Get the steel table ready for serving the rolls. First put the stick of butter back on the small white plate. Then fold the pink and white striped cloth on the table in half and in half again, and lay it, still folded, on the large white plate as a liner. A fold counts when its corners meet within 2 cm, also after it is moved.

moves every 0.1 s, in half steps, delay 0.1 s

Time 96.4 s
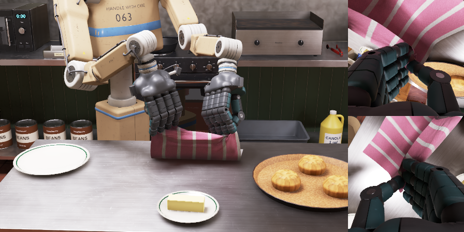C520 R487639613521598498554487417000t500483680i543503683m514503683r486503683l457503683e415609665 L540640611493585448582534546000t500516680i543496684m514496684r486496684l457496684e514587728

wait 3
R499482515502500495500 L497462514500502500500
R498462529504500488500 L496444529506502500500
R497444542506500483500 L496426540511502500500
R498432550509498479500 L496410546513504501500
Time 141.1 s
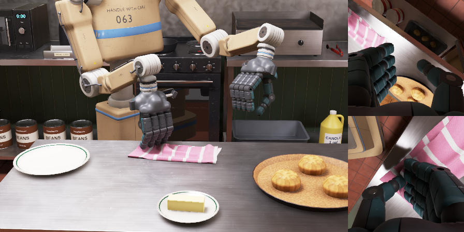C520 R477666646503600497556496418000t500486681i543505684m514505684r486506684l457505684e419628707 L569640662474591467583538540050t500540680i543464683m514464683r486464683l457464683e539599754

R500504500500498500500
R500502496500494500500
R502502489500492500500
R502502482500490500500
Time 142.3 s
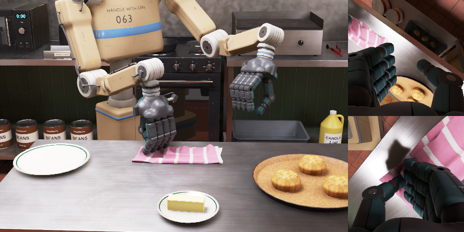C520 R479667638502600498567497426000t500486681i543505684m514505684r486506684l457505684e419625696 L569640662474591467583538540050t500540680i543464683m514464683r486464683l457464683e539599754

hold
R497498503500500500500t500521490i500492496m500492496r500492496l500492496
R497492503t500504496i500506499m500507500r500507500l500506499
R496492506t500486499i500515499m500519500r500519500l500515499
R495496508500500500500t500480500i500521500m500525500r500525500l500521500
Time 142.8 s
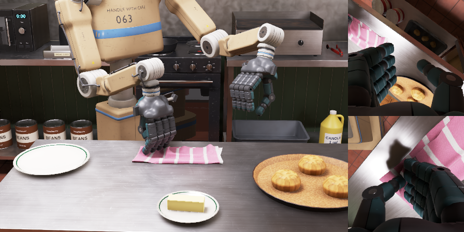C520 R479667638501600498567498426000t500486680i543507684m514507684r486507684l457506684e419625696 L569640662474591467583538540050t500540680i543464683m514464683r486464683l457464683e539599754

R495500508t500476501m500522499r500522499
R495498508t500484501i500514500m500514500r500514500l500514500
R495498508
R495498508
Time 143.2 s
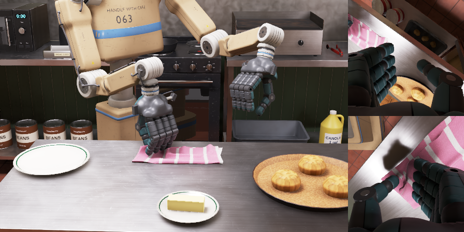C520 R478666639501600498567498426035t500468680i543529684m514529684r486529684l457529684e418626697 L569640662474591467583538540050t500540680i543464683m514464683r486464683l457464683e539599754

R493494509
R493488509497500499500t500499500
R495482508496500495500
R495478508494498496500
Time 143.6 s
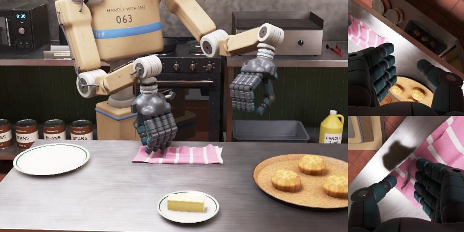C520 R477665640502600497567497426042t500465680i543532684m514532684r486532684l457532684e418626698 L569640662474591467583538540050t500540680i543464683m514464683r486464683l457464683e539599754

R496476506494498496500
R498480505496500495500
R498488505
hold
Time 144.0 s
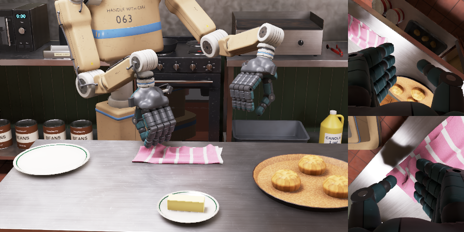C520 R476660641506600494567491427042t500465680i543532684m514532684r486532684l457532684e417627701 L569640662474591467583538540050t500540680i543464683m514464683r486464683l457464683e539599754

hold
R519492499499504496500t500497500i500502500m500502500r500502500l500502500 L498498505
R538486494498510494500t500492500i500508500m500508500r500508500l500508500 L501498508
R555480492499514492500t500492500i500508500m500508500r500508500l500508500 L503498514
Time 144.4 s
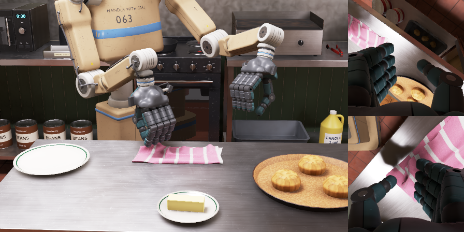C520 R478659641507600493566490426042t500464680i543533684m514533684r486533684l457533684e417627700 L569639662474591467583538540050t500540680i543464683m514464683r486464683l457464683e539599754

R569478489498516488500t500493500 L504498516
R579480487499520487500 L503498514
R583486488501522487500 L503498514
R586490489501524487500 L503498514
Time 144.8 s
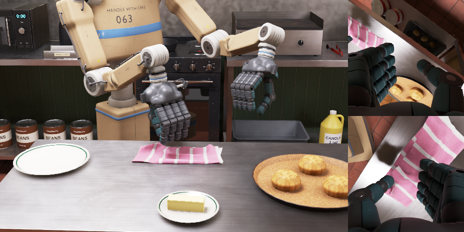C520 R493656638513599491555486418057t500457680i543540684m514540684r486540684l457540684e427623697 L570639665474591467583538540050t500540680i543464683m514464683r486464683l457464683e540600755

R586496489501524487500 L502498512
R586498491503524486500 L502498512
R584500490504526488500 L500498511
R584504490504526488500 L500498511
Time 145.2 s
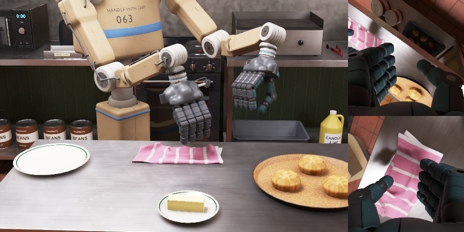C520 R512655634519598491537484409058t500457680i543540684m514540684r486540684l457540684e437617693 L572640667474591467583538540050t500540680i543464683m514464683r486464683l457464683e541600757

R584508490504524488500 L502498510
R574514491502518489500 L501498508
R562518494501514491500 L498496507
R545518496502510493500 L497496508
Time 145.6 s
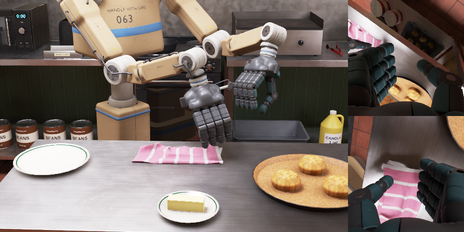C520 R531657631524597490519485403058t500456680i543540684m514540684r486540684l457540684e447609688 L573640668474591467583538540050t500540680i543464683m514464683r486464683l457464683e541601759

R529514498500508494500
R511508500
hold
hold
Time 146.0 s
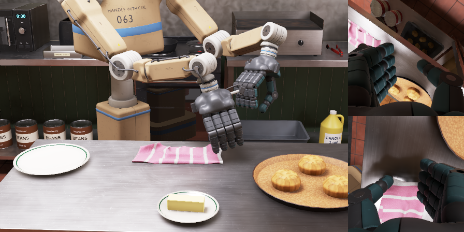C520 R539661630526596489512485402058t500456680i543540684m514540684r486540684l457540684e451605686 L573640669474591467583538540050t500540680i543464683m514464683r486464683l457464683e542601759

R495500504
R497502503
R495510504500496500500
R493518505498492501500 L496498501
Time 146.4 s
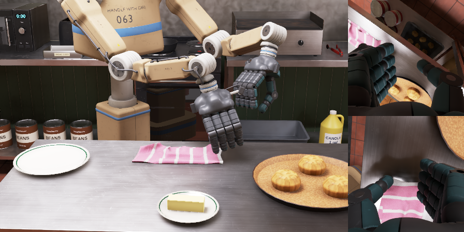C520 R539661630527596489512485402058t500456680i543540684m514540684r486540684l457540684e451606686 L573640669474591467583538540050t500540680i543464683m514464683r486464683l457464683e542601759

R492520507
R494518507
R496512506
R497508503
